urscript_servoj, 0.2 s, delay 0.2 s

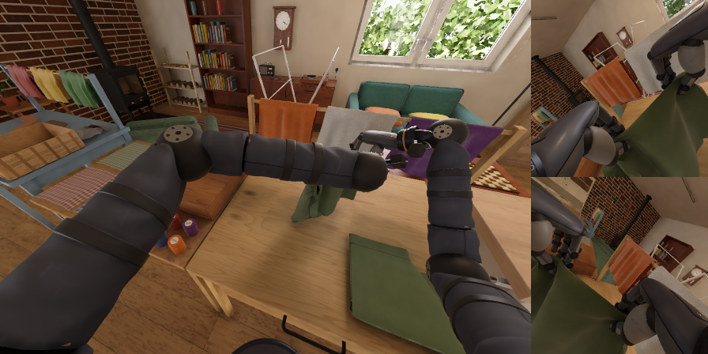R joints 44 33 1 90 69 -88 -27, 616 -292 1090, 22 28 -94, 70 62 35, 3, tips 14 30 124, 21 49 125, 2 48 125, -13 48 122, -28 88 110. L joints 100 -12 -96 84 44 -98 108, 545 -167 1090, 35 1 -93, -91 -21 -35, 3, tips 17 -33 124, 22 -51 126, 4 -49 125, -12 -48 122, -28 -49 109. Torso joints 716. Base. Head 0 41. Camera 135 -1 1436, 75 0 -66, 0 -100 0
servoj([0.7706, 0.5689, 0.0225, 1.5623, 1.2113, -1.5380, -0.4789]) # right
rq_move(246) # right
set_thumb([0.014, 0.030, 0.124]) # right
set_index([0.021, 0.049, 0.125]) # right
set_middle([0.002, 0.048, 0.125]) # right
set_ring([-0.013, 0.048, 0.122]) # right
set_little([-0.028, 0.088, 0.110]) # right
servoj([1.7378, -0.2172, -1.6732, 1.4579, 0.7752, -1.7048, 1.8806]) # left
rq_move(248) # left
set_thumb([0.017, -0.033, 0.124]) # left
set_index([0.022, -0.051, 0.126]) # left
set_middle([0.004, -0.049, 0.125]) # left
set_ring([-0.012, -0.048, 0.122]) # left
set_little([-0.028, -0.049, 0.109]) # left
set_torso([0.716])
set_base([0.000, 0.000, 0.0000])
set_head([0.0000, 0.7221])

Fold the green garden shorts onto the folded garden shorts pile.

servoj([0.6256, 0.5926, 0.1453, 1.7024, 1.1544, -1.4407, -0.3823]) # right
rq_move(255) # right
set_thumb([0.019, 0.067, 0.107]) # right
set_index([0.018, 0.028, 0.114]) # right
set_middle([0.005, 0.037, 0.119]) # right
set_ring([-0.012, 0.047, 0.121]) # right
set_little([-0.028, 0.089, 0.110]) # right
servoj([1.6626, -0.1879, -1.6435, 1.4913, 0.5907, -1.6068, 1.7579]) # left
rq_move(254) # left
set_thumb([0.019, -0.069, 0.106]) # left
set_index([0.018, -0.028, 0.114]) # left
set_middle([0.005, -0.041, 0.120]) # left
set_ring([-0.013, -0.048, 0.121]) # left
set_torso([0.719])
set_base([0.000, 0.000, -0.0001])
